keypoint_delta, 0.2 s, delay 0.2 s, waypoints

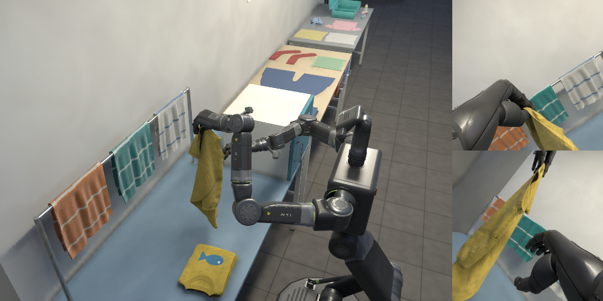R 8 1054 1408, -67 73 -12, -72 -68 -13, 62, tips 15 9 124, 21 85 125, 4 86 125, -13 86 122, -28 88 109. L -109 805 1287, -44 81 38, 71 57 -41, 0, tips 12 -45 123, 22 -50 126, 4 -53 127, -13 -47 122, -28 -49 109. Base. Camera 1439, -1 58 82, 100 2 0

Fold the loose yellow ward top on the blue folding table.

R501499502504504498497498497t500501500i500500500m500500500r500500500l500500500 L501500503501500500501500500t509458473i496527485m502517491r500499500l500499500
